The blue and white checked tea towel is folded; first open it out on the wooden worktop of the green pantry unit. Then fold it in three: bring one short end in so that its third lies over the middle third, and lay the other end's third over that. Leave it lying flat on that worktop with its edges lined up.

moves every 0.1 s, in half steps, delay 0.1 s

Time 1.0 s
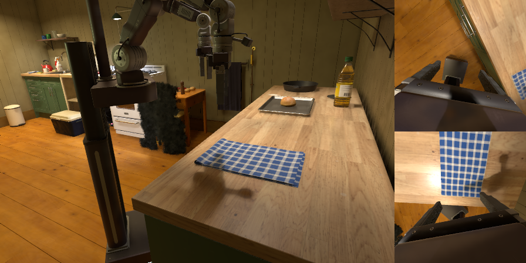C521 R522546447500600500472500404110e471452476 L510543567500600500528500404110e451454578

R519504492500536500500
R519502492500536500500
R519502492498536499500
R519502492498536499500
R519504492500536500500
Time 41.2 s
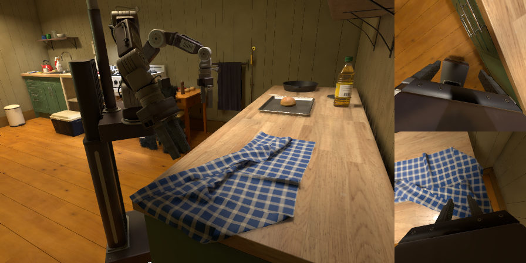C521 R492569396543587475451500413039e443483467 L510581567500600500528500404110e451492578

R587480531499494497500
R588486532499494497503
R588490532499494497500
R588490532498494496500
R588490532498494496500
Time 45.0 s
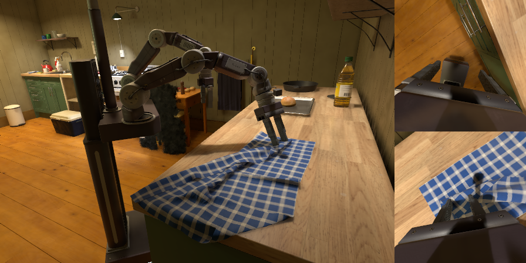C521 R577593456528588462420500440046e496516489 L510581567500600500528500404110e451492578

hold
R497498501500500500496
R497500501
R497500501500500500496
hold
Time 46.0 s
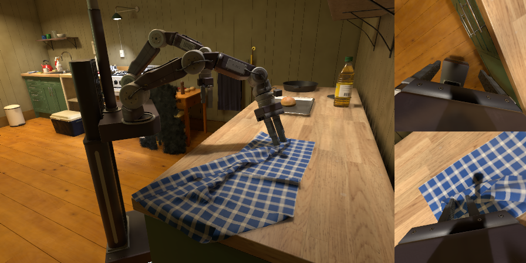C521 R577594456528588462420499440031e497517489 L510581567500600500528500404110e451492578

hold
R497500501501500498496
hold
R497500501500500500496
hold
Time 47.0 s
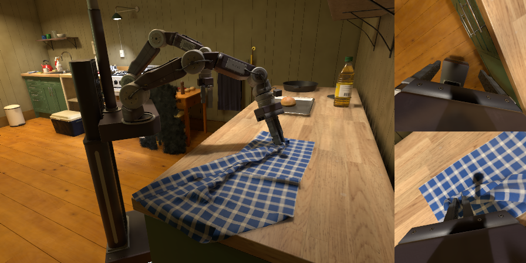C521 R576594456528588462420500440013e496516489 L510581567500600500528500404110e451492578

hold
R497502501500500500497
hold
R497500501500500500497
hold
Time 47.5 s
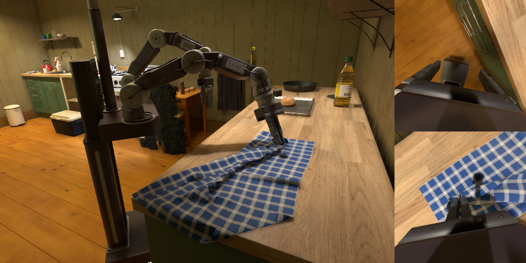C521 R577594456528588462420500440003e496516489 L510581567500600500528500404110e451492578

hold
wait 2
R491486507
R486476512
R482468515
R483468513
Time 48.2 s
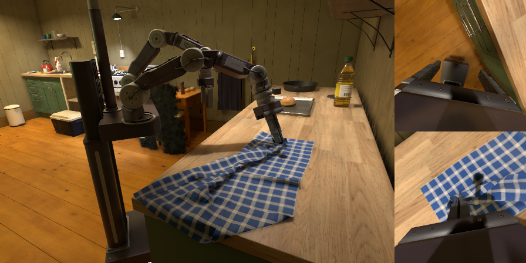C521 R575591458528588462420500440003e494512490 L510581567500600500528500404110e451492578

R489480510
hold
hold
R497498501
hold
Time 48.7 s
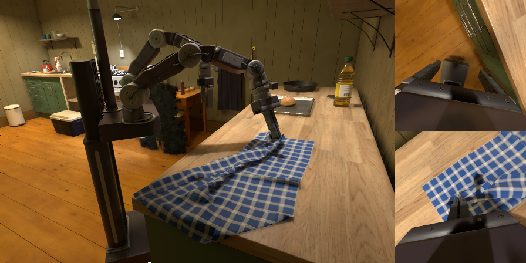C521 R574588459528588462420500440003e493510491 L510581567500600500528500404110e451492578

R497498501
R501506498
R504516493
R507522492
R506520494501500498518
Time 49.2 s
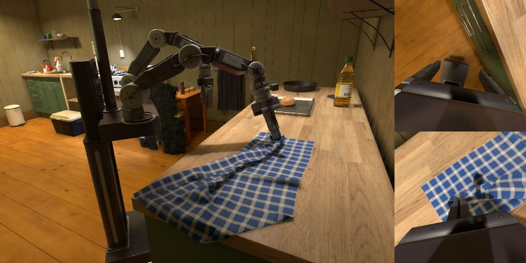C521 R574590458528588462420500440003e495513490 L510581567500600500528500404110e451492578

R502510497
R498502499
hold
hold
hold
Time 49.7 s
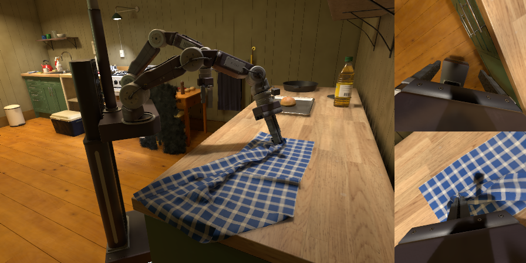C521 R575593457528588463420500440005e495514490 L510581567500600500528500404110e451492578

hold
hold
R497496501498500499524
hold
R496498502500500500500
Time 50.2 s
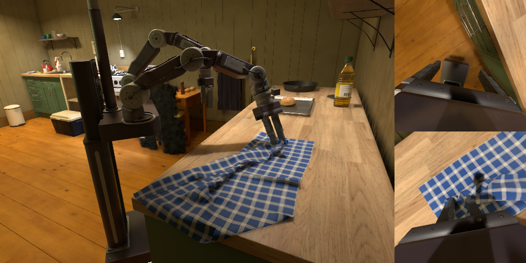C521 R575593457529588462420500440045e495514490 L510581567500600500528500404110e451492578

hold
R497496501500498500500
R495486504500486500500
R491476507500474500500
R491470507500468500500
R491472507500470500500
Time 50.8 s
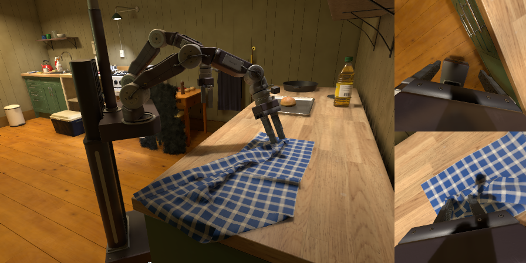C521 R574590458533588466428500430045e491508489 L510581567500600500528500404110e451492578

R494482506500480500500
R496492502
hold
hold
R494498506499488497500
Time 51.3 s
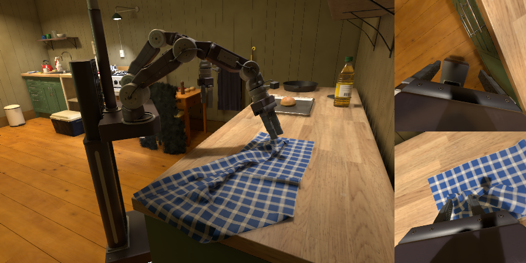C521 R574587458537588470437500422045e489505488 L510581567500600500528500404110e451492578

R490498508499476495500
R488498509497472493500
R488500509497472493500
R490504508497474493500
R493508508498476496500
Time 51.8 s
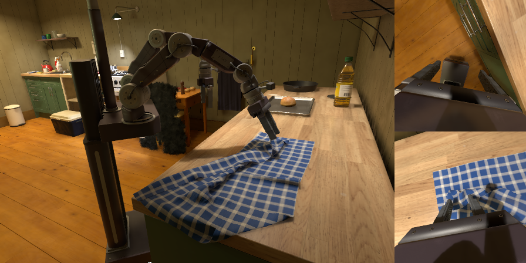C521 R572588460547586477455501410045e484499486 L510581567500600500528500404110e451492578

R494516506498484499500
R495520504
R496518502
R496512502
R496506502501500498497
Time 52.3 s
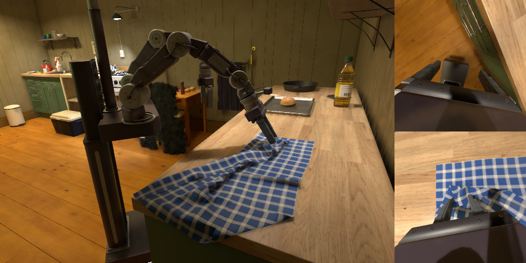C521 R571592461549585481464500407045e485500486 L510581567500600500528500404110e451492578

R497502501501500498508
R497498501
hold
hold
hold
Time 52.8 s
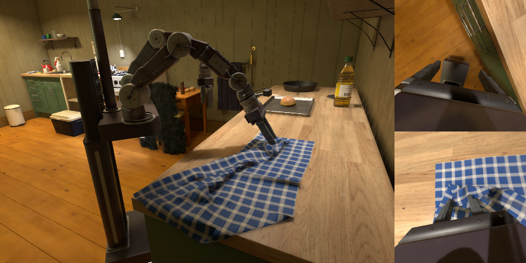C521 R571593461550585481464501407043e485500485 L510581567500600500528500404110e451492578

hold
R497498501
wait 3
R497500501500500500496
hold
hold
R499496502500500500496
R499498502
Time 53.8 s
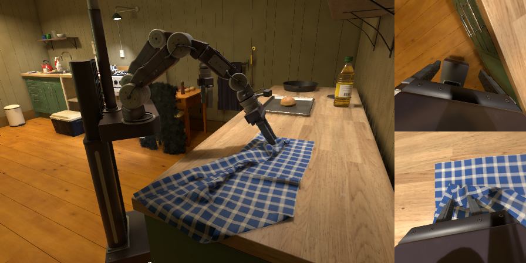C521 R571593461550585482464501407035e485500485 L510581567500600500528500404110e451492578

R497500501500500500496
R497498501
R497498501498500499496
hold
R496498502500500500496
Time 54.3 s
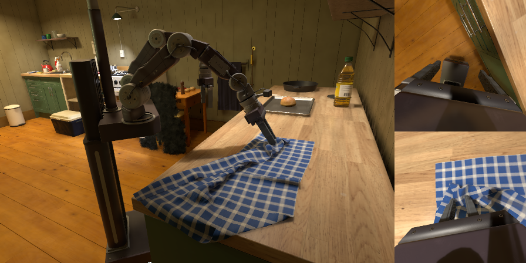C521 R571594461550585481464501407027e485500485 L510581567500600500528500404110e451492578

hold
R497498501500500500496
hold
R499500502500500500496
hold
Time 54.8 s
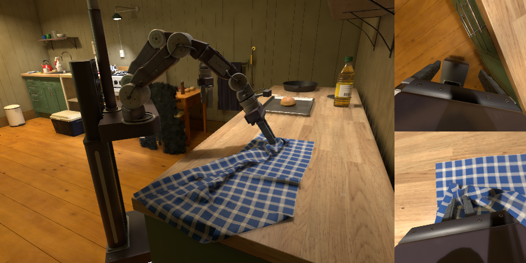C521 R571594461550585481464501407016e485501485 L510581567500600500528500404110e451492578

R497498501500500500496
hold
R498498499500500500497
hold
R499500502500500500497
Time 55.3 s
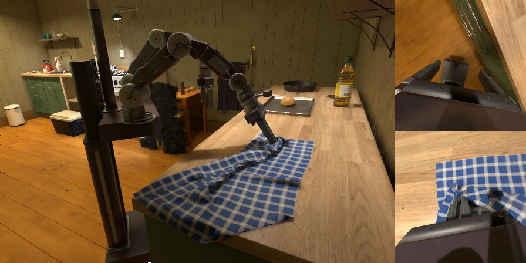C521 R571594461550585482464501407008e485501485 L510581567500600500528500404110e451492578

hold
R499498502
R497498501
R497498501500500500497
hold
hold
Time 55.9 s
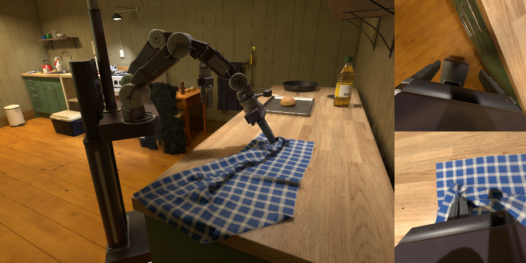C521 R571594461550585482464501407002e485501485 L510581567500600500528500404110e451492578

R491486507500500500506
R485474514
R481466517
R482468515
R489480510
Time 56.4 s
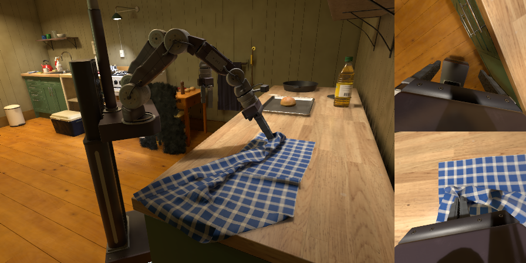C521 R568588464550585482464501407002e481496487 L510581567500600500528500404110e451492578

hold
R499498502
hold
hold
R496496502498500499500
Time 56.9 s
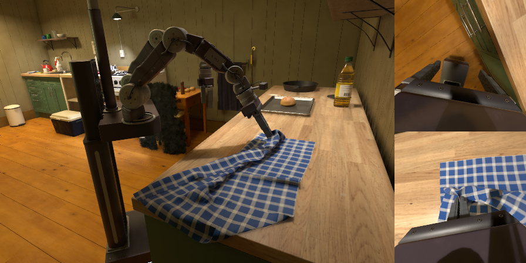C521 R568587464549585482464501407002e481496487 L510581567500600500528500404110e451492578

hold
hold
hold
R483464518501498503500
R467432536501496505500
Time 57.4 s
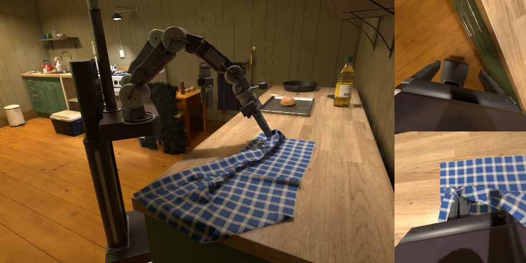C521 R567585465549585482465500407002e479494488 L510581567500600500528500404110e451492578

R456416546501496505500
R455420548502496508500
R454428550502494508500
R454440554502494508500
R446460559504494509500
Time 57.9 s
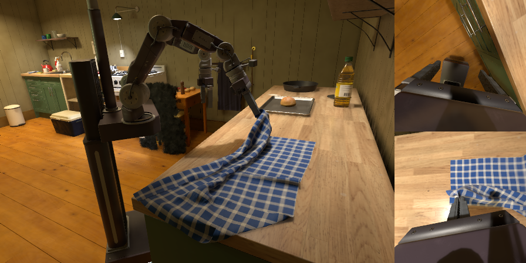C521 R556566478545588485469500405002e465484494 L510581567500600500528500404110e451492578

R441480565504494509500
R439506566503492511500
R439528566503492511500
R441544565504494509500
R442554563504494509500
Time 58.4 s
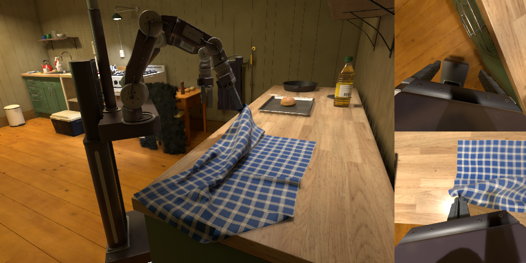C521 R541569495539592489474499403002e456480499 L510581567500600500528500404110e451492578

R445556558504492509500
R448556555504494509500
R450552552504494509500
R455548548502494508500
R458542543501496505500
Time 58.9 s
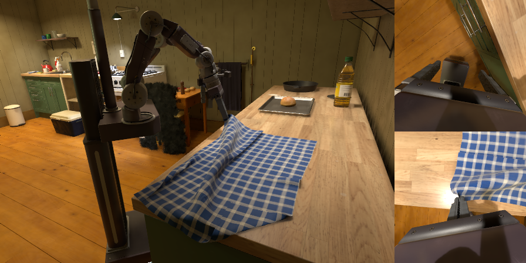C521 R528584509532595493480499402002e457480503 L510581567500600500528500404110e451492578

R462538540502498504500
R464538537
R466536533502498501530
R478520522
hold
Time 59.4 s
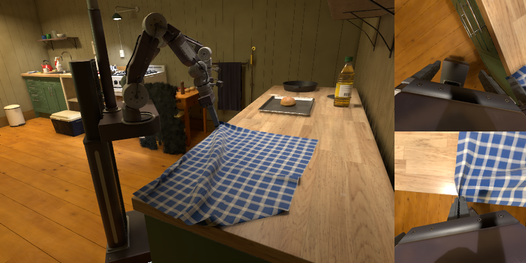C521 R520593518530595494481500402023e459481507 L510581567500600500528500404110e451492578

hold
R497496501
R498476499
R499456497
R507446492
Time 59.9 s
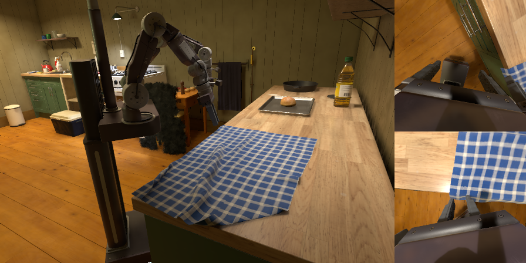C521 R520589517530595494481500402032e455480506 L510581567500600500528500404110e451492578

R516448484498500499504
R532452470
R546456458499500497507
R558456446
R565458441499502497504
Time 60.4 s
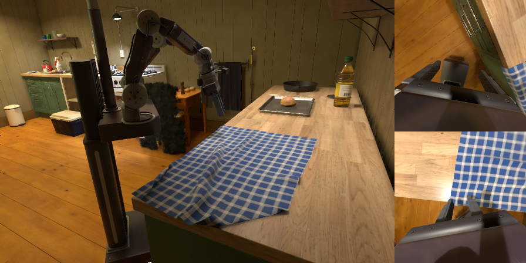C521 R530576508531595494481500402039e454479502 L510581567500600500528500404110e451492578

R566462439498502496500
R566464439499500495500
R569470439497500493500
R572478438496500491506
R575486437497500489500
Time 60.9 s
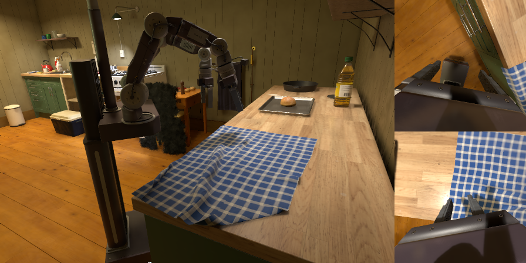C521 R549568492535594494481500402049e465483497 L510581567500600500528500404110e451492578

R575490437497500489500
R575494437496500488500
R576494438496502488505
R577494437498502487500
R573494441497500489500
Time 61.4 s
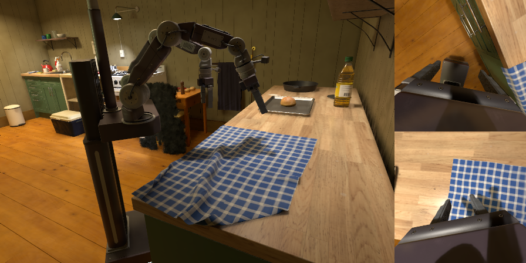C521 R569566475543590492481500402054e478493490 L510581567500600500528500404110e451492578

R545496464498500492500
hold
R499496502
hold
R492498498
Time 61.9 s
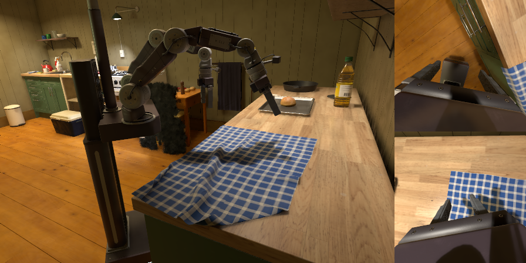C521 R575566470546589491481500402054e482496488 L510581567500600500528500404110e451492578

R466502475500502504500
R434502451501506510497
R418500439503508511500
R414500437503506514500
R413502439503506514500
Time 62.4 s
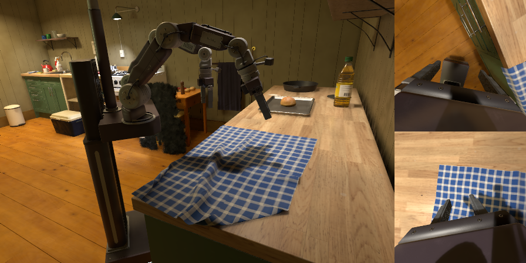C521 R560567458539592491477501403051e474490483 L510581567500600500528500404110e451492578

R415504440503508514500
R416504438503508514500
R416504438502506515497
R416502438502506515500
R416502438503506514500
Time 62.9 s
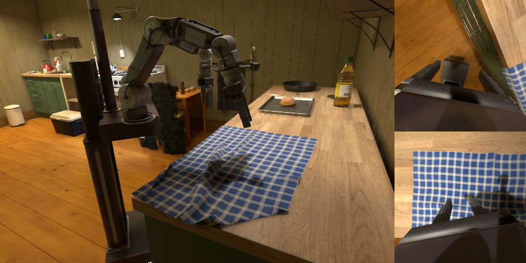C521 R538568441527596493471501404048e466487477 L510581567500600500528500404110e451492578

R414502437502508513500
R413504439501508514500
R415504440502506515500
R415506440503506514497
R414512442504506516500
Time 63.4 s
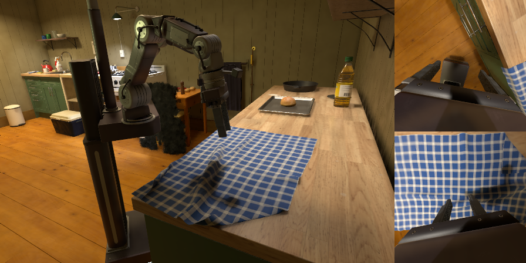C521 R516570424516599494465500406048e460486471 L510581567500600500528500404110e451492579

R413516443506506517500
R412520445506506517500
R412522448505506519500
R411524449507504520500
R411524449508504519500
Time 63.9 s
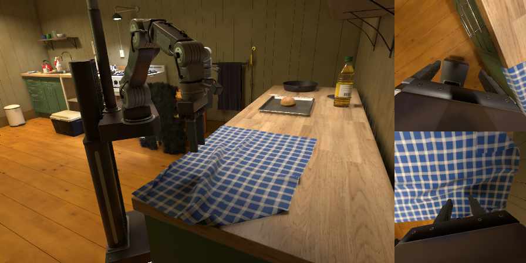C521 R493575410500600501461501408045e458491460 L510581567500600500528500404110e451492579

R411524449508504519500
R411524449507504520497
R413524451507506520497
R415524452505506519500
R420528455506504517500
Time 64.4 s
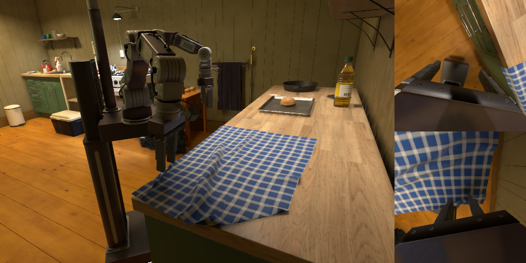C521 R470582396484598508456501410042e455501447 L510581567500600500528500404110e451492579

R430534461506504517500
R452542471
R471548483500500504500
R485536494
R496520500499500502500
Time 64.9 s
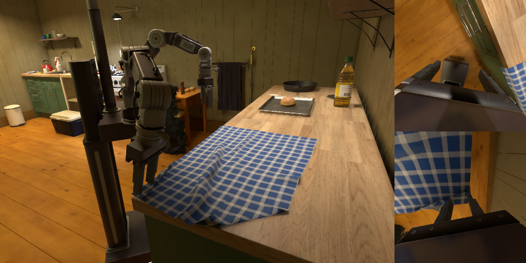C521 R458593389476596512455500411042e453511439 L510581567500600500528500404110e451492579

R499508502
hold
hold
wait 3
R501492503
R505486503
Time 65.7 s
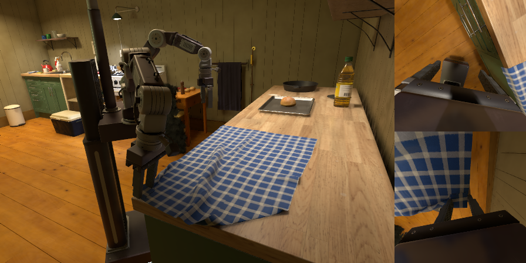C521 R458594389476596512455500411042e454511439 L510581567500600500528500404110e451492579

R511488504
R515496506
R510504506
R504510505
R499508502
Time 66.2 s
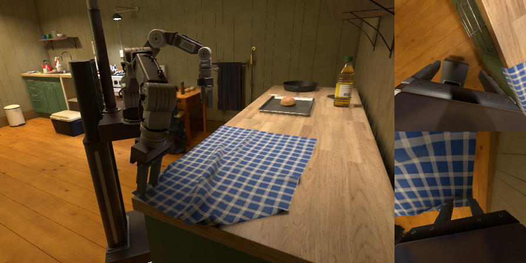C521 R461594390476596512455499411042e455511439 L510581567500600500528500404110e451492579

hold
hold
hold
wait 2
R499500502
R499502502
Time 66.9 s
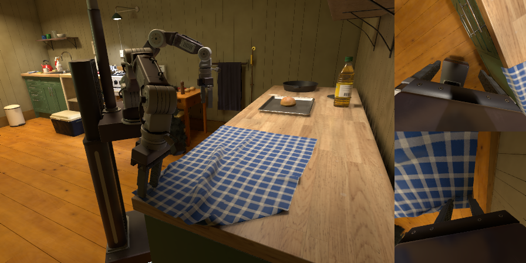C521 R461595390476596512455500411042e455512439 L510581567500600500528500404110e451492579

R499502502
hold
R499500502500500500496
R499502502
hold
R499502502500500500496
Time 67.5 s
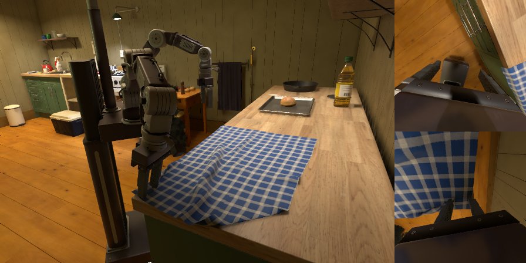C521 R461595389476596512455499411039e455512439 L510581567500600500528500404110e451492579

hold
R499502502500500500496
hold
R499500502500500500496
hold
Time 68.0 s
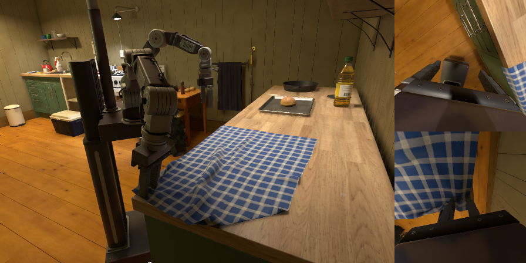C521 R461595389476596512455499411027e455512439 L510581567500600500528500404110e451492578

R498502503500500500496
hold
R499500502500500500496
hold
R499502502501500498496
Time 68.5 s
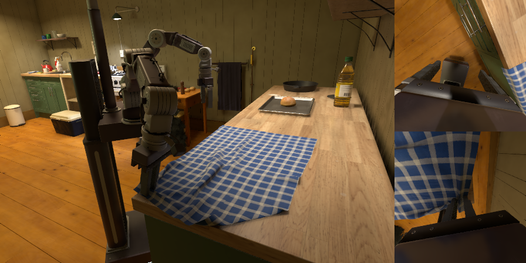C521 R461595389475596512455499411019e455512439 L510581567500600500528500404110e451492579

hold
R499500502500500500496
hold
R498502503500500500497
hold
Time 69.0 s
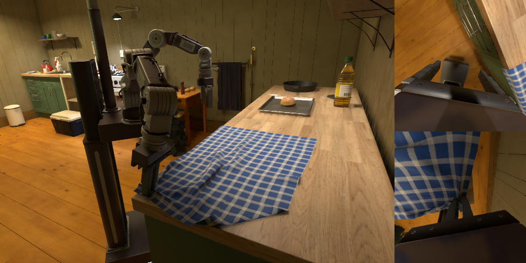C521 R461595389476596512455499411008e455512439 L510581567500600500528500404110e451492579

R499500502500500500497
hold
R499502502
hold
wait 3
R492490505
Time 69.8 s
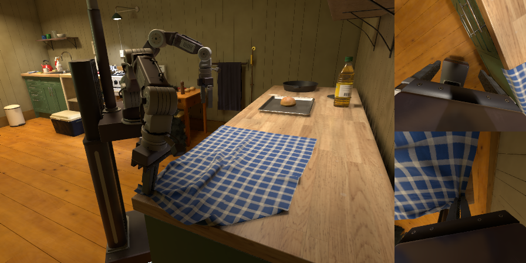C521 R461595390476596512455499411006e455512439 L510581567500600500528500404110e451492579

R485482510
R481476512
R481476512
R489484507
hold
